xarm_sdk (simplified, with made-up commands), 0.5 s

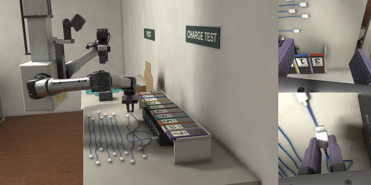R 514 -10 70, 1 12 -99, 100 2 1, 16. L 330 207 347, 0 0 -100, 0 100 0, 94. Base. Camera 686 -1866 613, -6 97 -23, 100 5 -3
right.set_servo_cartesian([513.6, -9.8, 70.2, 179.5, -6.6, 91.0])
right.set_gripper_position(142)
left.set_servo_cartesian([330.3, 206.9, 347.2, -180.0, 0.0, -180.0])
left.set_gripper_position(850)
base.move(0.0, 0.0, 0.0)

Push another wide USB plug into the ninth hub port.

right.set_servo_cartesian([496.2, -108.2, 103.0, 179.6, -6.2, 69.9])
right.set_gripper_position(6)
left.set_servo_cartesian([330.3, 206.7, 347.3, -180.0, 0.0, -180.0])
base.move(0.1, 0.0, 0.0)
